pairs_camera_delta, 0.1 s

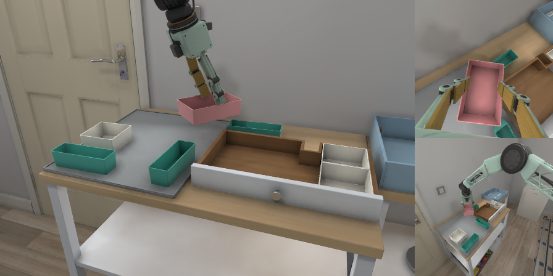R 13 -142 1080, 33 76 56, 49 37 -79, 94. Base. Camera 493, -1 -90 -43

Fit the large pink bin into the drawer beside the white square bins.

position x=+37 y=+17 z=-40 rotation rx=-0.8 ry=-6.2 rz=-2.0 | base forward=+0 left=+0 turn_left=+0.0
